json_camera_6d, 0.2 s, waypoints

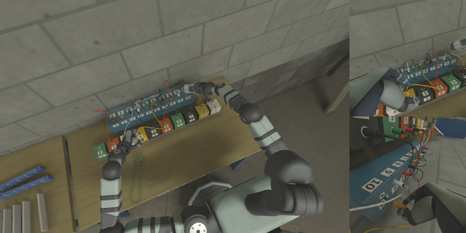R 75 -184 1149, -12 -38 92, -97 22 -3, 4, tips 14 28 104, 14 51 105, 5 38 54, -8 36 48. L -171 98 905, 55 10 83, 50 76 -42, 16, tips 13 -20 104, 13 -60 105, 5 -37 62, -8 -34 56. Base. Camera 1915, -6 -46 -89
{"right": {"position": [0.075, -0.184, 1.149], "rotation": [0.190, 0.896, 0.400, -0.975, 0.221, -0.032], "gripper": 0.004, "thumb": [0.014, 0.028, 0.104], "index": [0.014, 0.051, 0.105], "middle": [0.005, 0.038, 0.054], "ring": [-0.008, 0.036, 0.048]}, "left": {"position": [-0.171, 0.098, 0.905], "rotation": [0.670, -0.642, -0.373, 0.496, 0.761, -0.418], "gripper": 0.016, "thumb": [0.013, -0.020, 0.104], "index": [0.013, -0.060, 0.105], "middle": [0.005, -0.037, 0.062], "ring": [-0.008, -0.034, 0.056]}, "base": [0.000, 0.000, 0.000]}

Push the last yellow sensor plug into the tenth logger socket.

{"right": {"position": [0.075, -0.185, 1.148], "rotation": [0.190, 0.896, 0.400, -0.975, 0.221, -0.032], "gripper": 0.000, "thumb": [0.015, 0.032, 0.103], "index": [0.014, 0.046, 0.103], "middle": [0.005, 0.038, 0.054], "ring": [-0.008, 0.035, 0.048]}, "left": {"position": [-0.171, 0.098, 0.905], "rotation": [0.671, -0.642, -0.372, 0.496, 0.761, -0.419], "gripper": 0.016, "thumb": [0.013, -0.020, 0.104], "index": [0.013, -0.060, 0.106], "middle": [0.005, -0.037, 0.062], "ring": [-0.008, -0.034, 0.055]}, "base": [0.000, 0.000, 0.000]}
